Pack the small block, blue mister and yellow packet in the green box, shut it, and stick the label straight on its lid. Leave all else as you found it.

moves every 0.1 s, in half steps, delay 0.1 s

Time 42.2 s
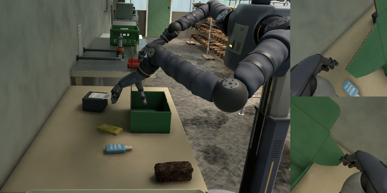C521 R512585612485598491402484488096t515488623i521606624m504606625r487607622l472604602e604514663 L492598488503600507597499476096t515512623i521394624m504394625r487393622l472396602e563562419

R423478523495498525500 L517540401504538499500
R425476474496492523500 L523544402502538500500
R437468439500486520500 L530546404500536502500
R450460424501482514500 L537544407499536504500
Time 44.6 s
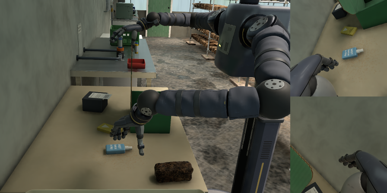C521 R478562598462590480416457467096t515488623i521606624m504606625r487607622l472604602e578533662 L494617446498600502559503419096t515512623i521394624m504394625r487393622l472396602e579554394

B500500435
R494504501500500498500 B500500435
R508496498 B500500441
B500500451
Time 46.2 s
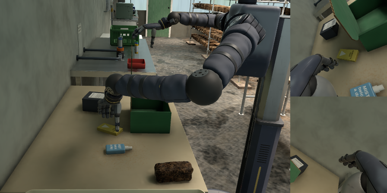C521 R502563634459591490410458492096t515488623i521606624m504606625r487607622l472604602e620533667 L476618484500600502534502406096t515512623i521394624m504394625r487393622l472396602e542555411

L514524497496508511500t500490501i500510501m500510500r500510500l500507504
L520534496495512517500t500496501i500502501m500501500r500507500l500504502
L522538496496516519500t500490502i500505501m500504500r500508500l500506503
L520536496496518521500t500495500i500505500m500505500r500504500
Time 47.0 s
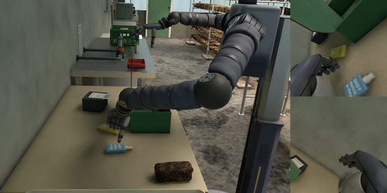C521 R502563634459591490410458492096t515488623i521606624m504606625r487607622l472604602e620533667 L481630482478598499517503402081t515500624i521404626m504404625r488405622l472405607e548556409

Lt500501500i500501500
Lt500501500
hold
hold
hold
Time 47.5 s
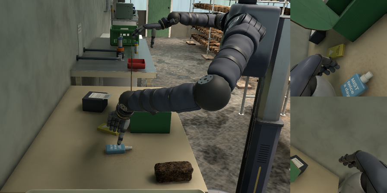C521 R502563634459591490410458492096t515488623i521606624m504606625r487607622l472604602e620533667 L481632482478597498517502401080t515500624i521405626m504405625r488405622l472405607e547558409

L496520501t500495500i500503500m500505500r500505500l500504502
L494542501
L494556501i500503500m500505500r500505500
L494554499500502502500t500495500i500503500m500505500r500505500l500506501
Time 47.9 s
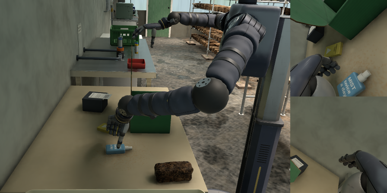C521 R502563634459591490410458492096t515488623i521606624m504606625r487607622l472604602e620533667 L480638482478598498517502401072t515496624i521408626m504410625r488409622l472408608e547560411

L496544499i500503500m500505500r500505500l500507501
L498528500t500496500i500503500m500505500r500505500l500506500
L500514500t500496500i500504500m500505500r500505500l500505500
Lt500496500m500505500r500505500l500504500
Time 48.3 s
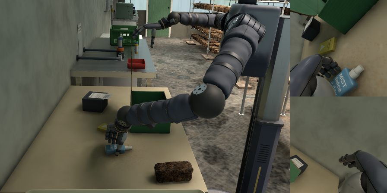C521 R502563634459591490410458492096t515488623i521606624m504606625r487607622l472604602e620533667 L479647482477597499516502401063t515492624i521411626m504416625r488415622l473416609e546565414

L500500500t500496500i500504500m500505500r500505500l500505500
Lt500496500i500504500m500505500r500505500l500505500
Lt500496500i500504500m500505500r500505500l500505500
Lt500496500i500504500m500505500r500505500l500505500
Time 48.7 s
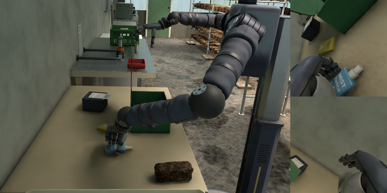C521 R502563634459591490410458492096t515488623i521606624m504606625r487607622l472604602e620533667 L479647482477597499516502401053t515487624i521416626m504422625r488421622l473422609e547566414

Lt500496500i500504500m500505500r500505500l500505500
Lt500496500i500504500m500505500r500505500l500505500
Lt499501500i500505500m500500499r500505500l500505500
Li500505500m500499500r500499500l500505500
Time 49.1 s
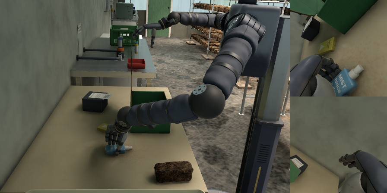C521 R502563634459591490410458492096t515488623i521606624m504606625r487607622l472604602e620533667 L479647482477597499516502401047t516485625i521420626m504425626r488426622l473428609e546566414

Li500506500l500505500
Li500506500l500505500
Lt500498500i500501500m500501500r500501500l500502500
Lt501492499i500503499m500502499l500495500
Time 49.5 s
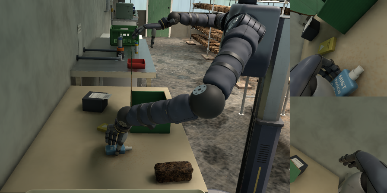C521 R502563634459591490410458492096t515488623i521606624m504606625r487607622l472604602e620533667 L479647482477597499516502401047t515487625i521426626m504424626r488425622l473434609e546566414

L500496500t501485498i500505499m500504499
L502480500t501483498i500508499m500504499r500502499
L508462498t501485498i500509498r500503499
L530450498502502502500t501485498i500511498m500505499l500501500
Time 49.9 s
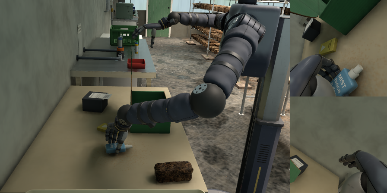C521 R502563634459591490410458492096t515488623i521606624m504606625r487607622l472604602e620533667 L479644482477597499516503401043t515484624i521425626m504426625r488426622l473429609e547565414

L556450497505504503500r500502500
L581472498507508503500i500510498m500505499
L597492505507510503500
L597488517507510503500
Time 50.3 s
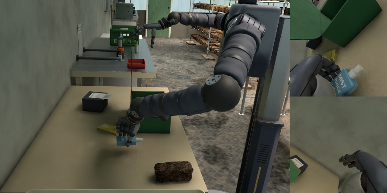C521 R502563634459591490410458492096t515488623i521606624m504606625r487607622l472604602e620533667 L493636482475597503512506401043t516484624i521426625m504426625r487427622l473430609e552556406

L588468531504508501500
L572448545502508498500
L558438556501506496500
L542434567499504496500
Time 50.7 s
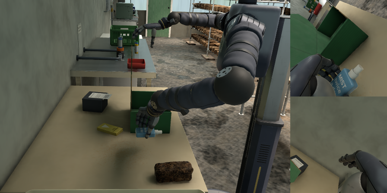C521 R502563634459591490410458492096t515488623i521606624m504606625r487607622l472604602e620533667 L510628490475597507505509401043t516485624i521426625m504426625r488427622l473430609e558550401

L531434575499504496500
L521442584497504496500e463542530
L512452591t500484497r500502500
L503462597
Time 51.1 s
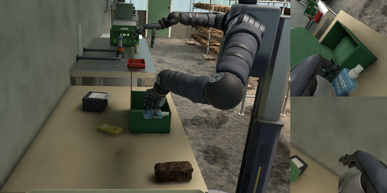C521 R502563634459591490410458492096t515488623i521606624m504606625r487607622l472604602e619533667 L516615507477597506503507400043t516485624i521426625m504426625r488427622l473430609e553554405

L498472600498500498500
L494484603
L491492606
L486500605498500500500
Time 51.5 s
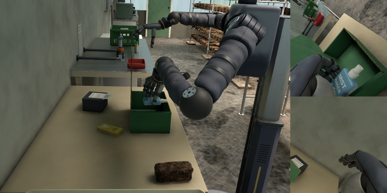C521 R502563634459591490410458492096t515488623i521606624m504606625r487607622l472604602e620533667 L515610529478597505503506400043t515485624i521426625m504426625r487427622l473430609e541571422

L486508603
L485516601498498500500
L485528599498498500500
L483542591
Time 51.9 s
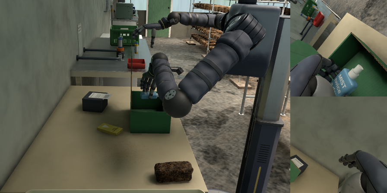C521 R502563634459591490410458492096t515488623i521606624m504606625r487607622l472604602e620533667 L512612551478598503504504400043t515485624i521426625m504426625r487427622l473430609e531581446

L485558580500500502500
L489578557
L493592536500500502500
L497592517t499484498r500503499
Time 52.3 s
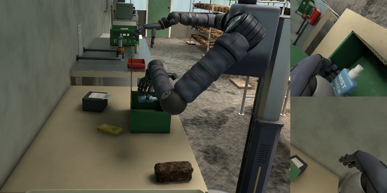C521 R502563634459591490410458492096t515488623i521606624m504606625r487607622l472604602e620533667 L509626567478598502504503400043t515485624i521426625m504426625r487427622l473430609e531586463

L499580504
L500560498
L500540498
L502530500
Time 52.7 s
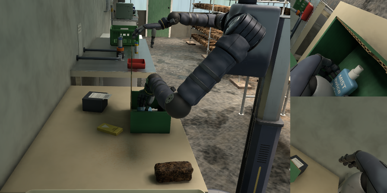C521 R502563634459591490410458492096t515488623i521606624m504606625r487607622l472604602e620533667 L508641569478597502504503400043t515485624i521427625m504427625r487427621l473430609e535591466

L500526500
L500514498
hold
L502500498
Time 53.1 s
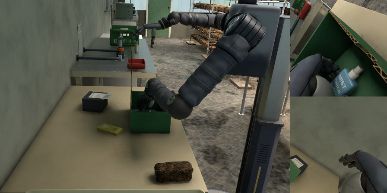C521 R502563634459591490410458492096t515488623i521606624m504606625r487607622l472604602e620533667 L508646569477597502504503400043t515485624i521427625m504427625r487427621l473430609e537592466

hold
L500500500t500487498i499507499m500503499r500502500
Lt500496500i500502500m500501500r500501500
L500500500t500501500i500499500m500499500r500499500l500499500
Lt500502500i500498500m500498500r500498500l500497500
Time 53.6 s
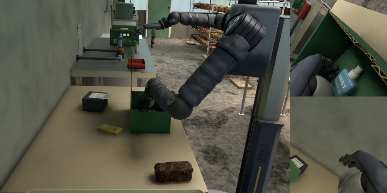C521 R502563634459591490410458492096t515488623i521606624m504606625r487607622l472604602e620533667 L508646568477597502504503400044t515485624i521426625m504426625r487427622l473430609e537592466

Lt500503500i500497500m500496500r500496500l500496500
Lt500504500i500496500m500496500r500495500l500495500
Lt500510500i500488500m500487500r500486500l500483500
Lt500517500i500480500m500481500r500482500l500480498
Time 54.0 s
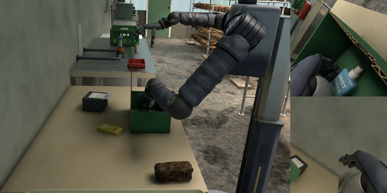C521 R502563634459591490410458492096t515488623i521606624m504606625r487607622l472604602e620533667 L508646568477597502504503400052t515489625i521422626m504422625r487422622l473425609e537592466

Lt500516500m500480500r500480500l500481496
Li500488500l500489496
Lt500503500
Ll500496498
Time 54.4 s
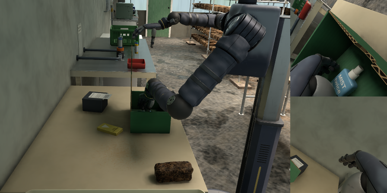C521 R502563634459591490410458492096t515488623i521606624m504606625r487607622l472604602e620533667 L508646568477597502504503400091t514507625i521401626m504401625r487401622l472403606e537592466

L500496500l500498499
L500482500
L500464500
L500440498
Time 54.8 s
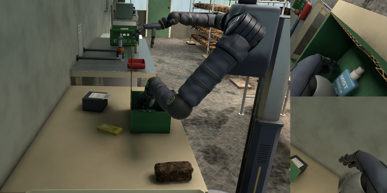C521 R502563634459591490410458492096t515488623i521606624m504606625r487607622l472604602e620533667 L508643568477597502504503400091t514506625i521400626m504400625r487400622l472400605e536592466

L499420496
L501408485
L504408471
L507420445e480468451
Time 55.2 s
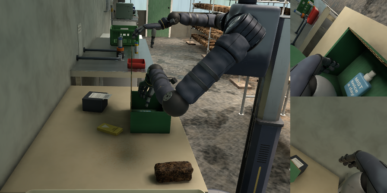C521 R502563634459591490410458492096t515488623i521606624m504606625r487607622l472604602e620533667 L509626566477597502504503400091t514506625i521400626m504400625r487400622l472400605e532588464

L511438422500498498500
L512460408
L513476402500500498500
L512488398
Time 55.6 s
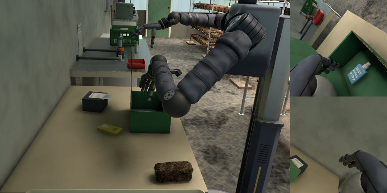C521 R502563634459591490410458492096t515488623i521606624m504606625r487607622l472604602e620533667 L511614549478597502505503400091t514507625i521400626m504400625r487400622l472400605e531582449

L512494398500500498500
L514500395499500496500
L514502395
L512504398499500496500
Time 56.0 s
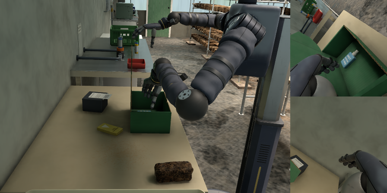C521 R502563634459591490410458492096t515488623i521606624m504606625r487607622l472604602e620533667 L514613527479598502505503400091t514507625i521400626m504400625r487400622l472400605e539574427

L514506397501502496500
L512508398501502494500
L512512398500502490500
L514514397501500485500
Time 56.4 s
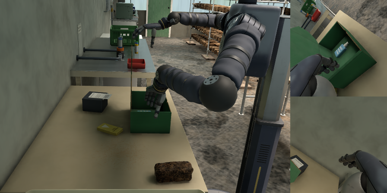C521 R502563634459591490410458492096t515488623i521606624m504606625r487607622l472604602e620533667 L518614504483598503504504400091t514507625i521400626m504400625r487400622l472400605e551557407

L518514396501500484500
L521512400501498485500
L525510401500494488500
L527510401498494490500
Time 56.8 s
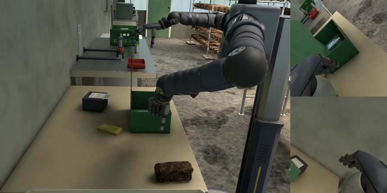C521 R502563634459591490410458492096t515488623i521606624m504606625r487607622l472604602e620533667 L522617485492600504504505400091t514507625i521400626m504400625r487400622l472400605e561537397

L529510400496494493500
L528510403497492495500
L529514402497492495500
L528518403497494496500
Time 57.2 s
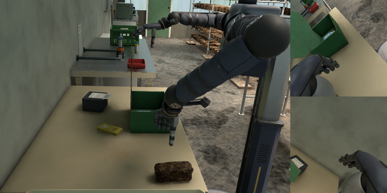C521 R502563634459591490410458492096t515488623i521606624m504606625r487607622l472604602e620533667 L528619464497600502510503401091t514507625i521400626m504400625r487400622l472400605e569519395

L527522409497494496500
L521528431498496498500
L513530455498498498500
L506520478
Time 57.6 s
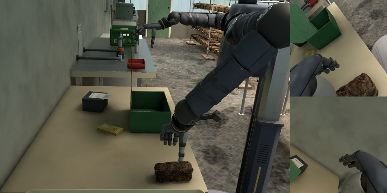C521 R502563634459591490410458492096t515488623i521606624m504606625r487607622l472604602e620533667 L534625444500600500515500401091t514507625i521400626m504400625r487400622l472400605e575513395

hold
hold
hold
L496522503t501497500i500503500m500504500r500504500l500502501
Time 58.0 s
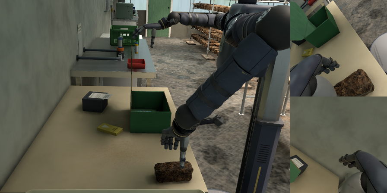C521 R502563634459591490410458492096t515488623i521606624m504606625r487607622l472604602e620533667 L535626442500600500515500401091t514507625i521400626m504400625r487400622l472400605e575514395

L492544502m500505500
L492554502t500497500i500503500r500504500l500502501
L496554501t500497500i500503500m500505500r500504500l500502501
L500544500t500497500m500505500r500504500l500502501
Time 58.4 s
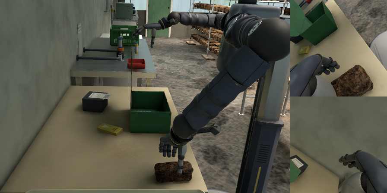C521 R502563634459591490410458492096t515488623i521606624m504606625r487607622l472604602e620533667 L534635442500600500515500401084t515503625i521404626m504405625r487404622l472402606e571520395

L502528500t500497500i500502500m500505500r500504500l500503501
L502514500t500497499i500502499m500505500r500505500l500503501
Lm500505500r500505500
Lt500497500i500503500m500505500r500505500l500506502
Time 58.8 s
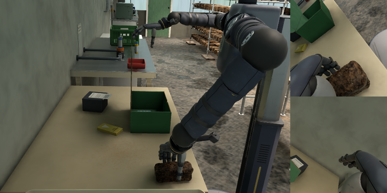C521 R502563634459591490410458492096t515488623i521606624m504606625r487607622l472604602e620533667 L534641442500600500515500401074t515499624i521408626m504411625r487410622l472406607e569526395

Lt500494500i500505500m500505500r500505500l500511502
Lt500494500i500505500m500505500r500505500
Li500504500m500505500r500505500l500507501
Lt500495500i500505500m500500499r500505500l500505500
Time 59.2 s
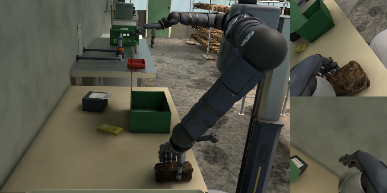C521 R502563634459591490410458492096t515488623i521606624m504606625r487607622l472604602e620533667 L534641442500600500515500401063t515493624i521413625m504416626r487416622l473416609e569526395

L500500500t500495500i500505500m500499500r500505500l500505500
Lt500495500i500505500m500498500r500505500l500504500
Lt499500500i500505500r500500499l500505500
Lt500499500i501500500r500501500l500501500
